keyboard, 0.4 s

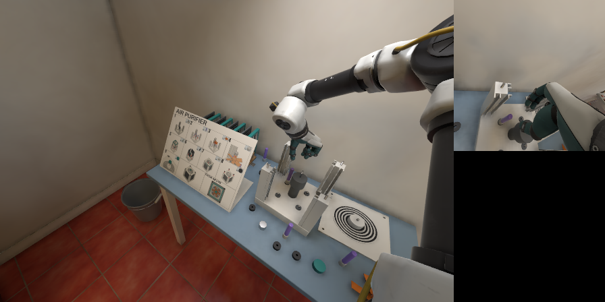R 282 409 485, 4 100 3, 95 -5 31, 33, tips 15 22 125, 22 70 125, 5 70 125, -10 40 66, -21 39 60. Base. Head -24 34. Camera 618, 2 63 77, 100 -4 0

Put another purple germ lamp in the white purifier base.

> a5 r11 s33 e16 j1 index 1 0 0
